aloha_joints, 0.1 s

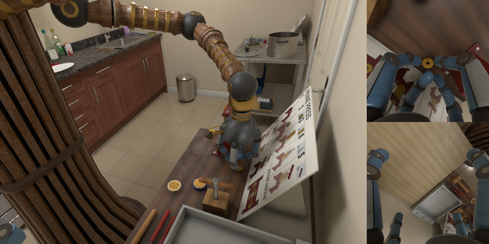R joints -34 100 85 119 79 90 5, 550 -435 368, 0 0 -100, 0 100 0, 195, tips 0 -110 179, 109 0 179, 0 109 179, -109 0 179. L joints 44 77 -106 93 -105 75 -129, 695 221 54, 0 0 -100, -100 3 0, 10, tips 0 32 179, 32 0 179, 0 3 154, -32 0 179. Torso joints 430. Camera 809 -354 590, -41 74 -53, 90 43 -10
[0.768, 1.343, -1.851, 1.629, -1.827, 1.309, -2.247, 0.05, 0.000, 0.032, 0.179, 0.032, 0.000, 0.179, 0.000, 0.003, 0.154, -0.032, 0.000, 0.179, -0.596, 1.738, 1.480, 2.075, 1.384, 1.567, 0.085, 1.00, 0.000, -0.110, 0.179, 0.109, 0.000, 0.179, 0.000, 0.109, 0.179, -0.109, 0.000, 0.179, 0.430]

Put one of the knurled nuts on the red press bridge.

[0.764, 1.329, -1.864, 1.614, -1.840, 1.293, -2.251, 0.02, 0.000, 0.032, 0.179, 0.033, 0.000, 0.179, 0.000, 0.011, 0.146, -0.032, 0.000, 0.179, -0.596, 1.738, 1.481, 2.075, 1.384, 1.567, 0.085, 1.00, 0.000, -0.110, 0.179, 0.109, 0.000, 0.179, 0.000, 0.109, 0.179, -0.109, 0.000, 0.179, 0.430]
